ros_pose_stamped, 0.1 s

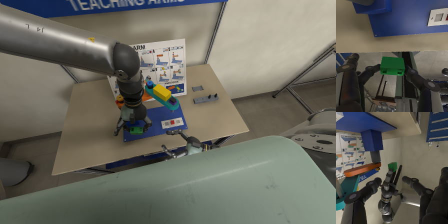R 271 -48 982, 50 87 0, -87 50 0, 46, tips 0 -33 145, 23 102 129, 0 31 146, -23 101 131. L 338 73 1011, -23 17 -96, -19 -97 -12, 46, tips 0 33 144, 23 -80 145, 0 -30 146, -23 -80 144. Base. Camera 120 -16 1488, 49 -11 -86, -22 -98 0
right_pose: {position: {x: 0.2707, y: -0.0479, z: 0.9819}, orientation: {x: -0.355, y: 0.610, z: 0.354, w: 0.613}}
right_gripper: {position: 0.0461}
right_thumb: {thumb_x: 0.0000, thumb_y: -0.0330, thumb_z: 0.1448}
right_index: {index_x: 0.0230, index_y: 0.1025, index_z: 0.1291}
right_middle: {middle_x: 0.0000, middle_y: 0.0307, middle_z: 0.1463}
right_ring: {ring_x: -0.0230, ring_y: 0.1007, ring_z: 0.1309}
left_pose: {position: {x: 0.3377, y: 0.0734, z: 1.0112}, orientation: {x: -0.985, y: 0.087, z: 0.125, w: 0.074}}
left_gripper: {position: 0.0456}
left_thumb: {thumb_x: 0.0000, thumb_y: 0.0332, thumb_z: 0.1444}
left_index: {index_x: 0.0230, index_y: -0.0797, index_z: 0.1449}
left_middle: {middle_x: 0.0000, middle_y: -0.0301, middle_z: 0.1462}
left_ring: {ring_x: -0.0230, ring_y: -0.0803, ring_z: 0.1444}
base: {forward: 0.0000, left: 0.0000, turn_left: 0.000}

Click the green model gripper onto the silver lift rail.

right_pose: {position: {x: 0.2701, y: -0.0483, z: 0.9824}, orientation: {x: -0.356, y: 0.611, z: 0.355, w: 0.612}}
right_gripper: {position: 0.0462}
right_thumb: {thumb_x: 0.0000, thumb_y: -0.0328, thumb_z: 0.1448}
right_index: {index_x: 0.0230, index_y: 0.1030, index_z: 0.1295}
right_middle: {middle_x: 0.0000, middle_y: 0.0305, middle_z: 0.1466}
right_ring: {ring_x: -0.0230, ring_y: 0.1034, ring_z: 0.1283}
left_pose: {position: {x: 0.3207, y: 0.0392, z: 1.0068}, orientation: {x: -0.972, y: 0.173, z: 0.148, w: 0.062}}
left_gripper: {position: 0.0310}
left_thumb: {thumb_x: 0.0000, thumb_y: 0.0106, thumb_z: 0.1376}
left_index: {index_x: 0.0230, index_y: -0.0794, index_z: 0.1451}
left_middle: {middle_x: 0.0000, middle_y: 0.0029, middle_z: 0.1342}
left_ring: {ring_x: -0.0230, ring_y: -0.0800, ring_z: 0.1446}
